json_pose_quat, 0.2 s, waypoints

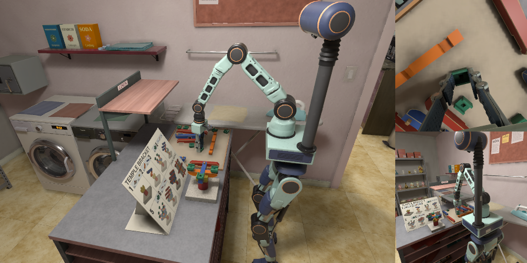R 483 -9 33, 0 1 -100, 29 96 1, 31. Base. Camera 182 1160 844, 22 -84 -50, -97 -24 -3
{"arm": {"position": [0.483, -0.009, 0.033], "rotation": [0.001, 0.146, 0.989, 0.003], "gripper": 0.031}, "base": [0.000, 0.000, 0.000]}

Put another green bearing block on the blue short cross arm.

{"arm": {"position": [0.481, 0.001, 0.063], "rotation": [0.001, 0.142, 0.990, 0.003], "gripper": 0.022}}
